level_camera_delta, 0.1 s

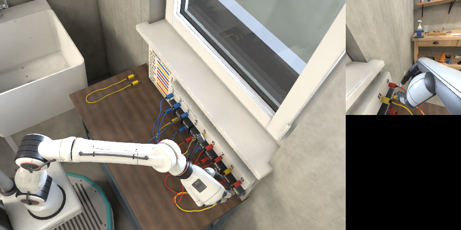R 255 1030 391, 55 76 34, 52 0 -85, 14, tips 21 41 177, 22 91 178, 9 62 105, -14 57 94, -30 56 85. Base. Camera 1248, 5 83 55, 100 -7 0

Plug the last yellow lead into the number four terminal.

R472497534500500501502t500498500i500501500m499500500r500500500l500500500 B500500500
